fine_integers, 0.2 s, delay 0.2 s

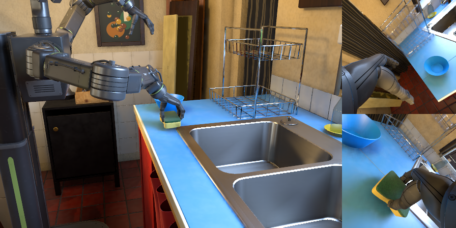R 503 -164 35, 1 1 -100, 99 15 1, 49, tips 14 8 105, 18 69 105, 3 70 106, -11 66 102, -23 66 91. L 447 170 346, 0 0 -100, -100 0 0, 81, tips 13 10 103, 18 -89 104, 3 -90 105, -11 -90 102, -24 -88 86. Camera 250 -1227 417, 22 92 -32, 97 -24 -1
50257,-16362,3508,20521,23780,130,4879,1419,800,10468,1751,6894,10549,320,6984,10566,-1050,6583,10198,-2300,6633,9138,44701,16978,34564,22211,-22194,-29,8060,1264,1034,10330,1773,-8903,10426,335,-8953,10525,-1054,-9011,10210,-2366,-8788,8574

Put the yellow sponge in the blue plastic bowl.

50914,-21007,6497,20540,23765,126,3325,1258,1392,10442,1751,6726,10546,315,6897,10554,-1018,6464,10258,-2303,6611,9140,44690,16941,34539,22221,-22205,-25,8060,1264,1034,10330,1773,-8904,10425,336,-8953,10525,-1054,-9011,10210,-2366,-8788,8574
